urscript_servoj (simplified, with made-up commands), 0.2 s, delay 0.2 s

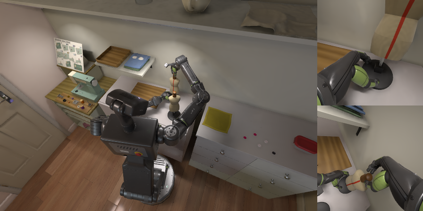R joints 92 33 -68 72 75 -78 14, 630 -174 318, -1 0 -100, 92 39 -1, 28, tips 15 26 124, 24 69 126, 6 69 125, -10 41 60, -21 39 55. L joints 47 -1 -66 58 -1 -34 107, 617 -148 25, 25 -69 -67, -96 -26 -9, 61, tips 20 -10 125, 23 -86 125, 9 -86 125, -9 -41 65, -21 -40 58. Torso joints 479. Base. Camera -318 -268 1147, 58 16 -80, 17 -98 -7
right: servoj([1.6072, 0.5790, -1.1818, 1.2576, 1.3091, -1.3557, 0.2493])
right: rq_move(180)
right: set_thumb([0.015, 0.026, 0.124])
right: set_index([0.024, 0.069, 0.126])
right: set_middle([0.006, 0.069, 0.125])
right: set_ring([-0.010, 0.041, 0.060])
right: set_little([-0.021, 0.039, 0.055])
left: servoj([0.8231, -0.0228, -1.1536, 1.0206, -0.0187, -0.5892, 1.8744])
left: rq_move(93)
left: set_thumb([0.020, -0.010, 0.125])
left: set_index([0.023, -0.086, 0.125])
left: set_middle([0.009, -0.086, 0.125])
left: set_ring([-0.009, -0.041, 0.065])
left: set_little([-0.021, -0.040, 0.058])
set_torso([0.479])
set_base([0.000, 0.000, 0.0000])

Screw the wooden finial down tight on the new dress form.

right: servoj([1.5923, 0.5717, -1.1435, 1.1933, 1.3979, -1.3428, 0.0315])
right: rq_move(178)
right: set_ring([-0.010, 0.039, 0.065])
right: set_little([-0.021, 0.039, 0.058])
left: servoj([0.8182, -0.0280, -1.1581, 0.9977, -0.0162, -0.5881, 1.8729])
left: rq_move(86)
left: set_thumb([0.015, -0.008, 0.125])
left: set_middle([0.006, -0.087, 0.125])
left: set_little([-0.021, -0.040, 0.057])
set_base([0.000, 0.000, -0.0003])
